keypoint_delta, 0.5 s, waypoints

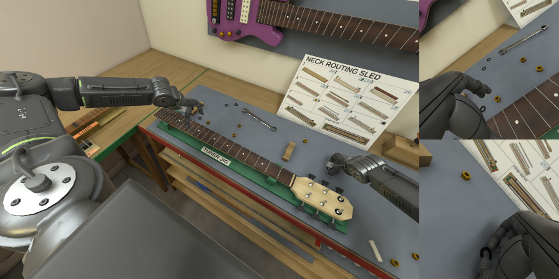R 486 607 321, 1 100 0, 43 0 90, 7, tips 14 24 91, 15 51 92, 5 37 62, -8 34 55, -18 33 50. L -61 481 480, 12 99 -8, -56 0 -83, 81, tips 12 8 104, 20 -84 106, 5 -87 105, -9 -34 55, -18 -33 50. Base. Head 33 52. Camera 617, 0 79 61, 100 0 0

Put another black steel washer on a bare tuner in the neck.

R493477491503500505495500492t501504498i501497498m500500495r500500497l501500497 L500500500t500500499i500497499m500500500r500500500l500500500 B500500500
